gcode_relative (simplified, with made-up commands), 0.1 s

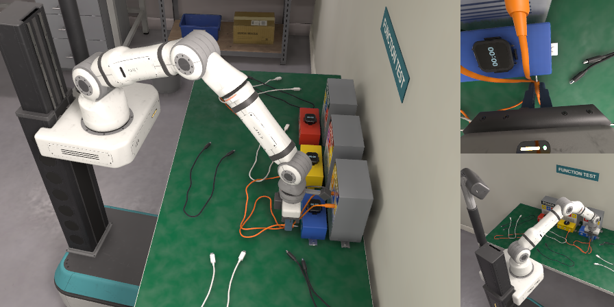R 678 -192 29, 1 0 -100, 14 -99 0, 9. Base. Camera 719 -1058 1090, -17 71 -68, 97 23 0

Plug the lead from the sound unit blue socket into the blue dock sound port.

G91 G1 X3.2 Y0.5 Z0.0 A0.0 B0.0 C0.0 S0.0
